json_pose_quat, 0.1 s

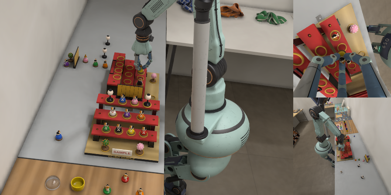R 302 -10 869, -5 -2 -100, -89 45 3, 12, tips 0 -14 146, 12 7 146, -12 7 146. Base. Camera -382 1190 1808, 36 -69 -63, -83 -54 11
{"arm": {"position": [0.302, -0.010, 0.869], "rotation": [0.028, 0.523, -0.852, -0.003], "gripper": 0.012, "thumb": [0.000, -0.014, 0.146], "index": [0.012, 0.007, 0.146], "middle": [-0.012, 0.007, 0.146]}, "base": [0.000, 0.000, 0.000]}

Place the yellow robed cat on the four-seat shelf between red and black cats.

{"arm": {"position": [0.301, -0.014, 0.849], "rotation": [0.030, 0.535, -0.845, 0.001], "gripper": 0.000, "thumb": [0.000, -0.002, 0.140], "index": [-0.002, -0.002, 0.138], "middle": [0.002, -0.003, 0.138]}}
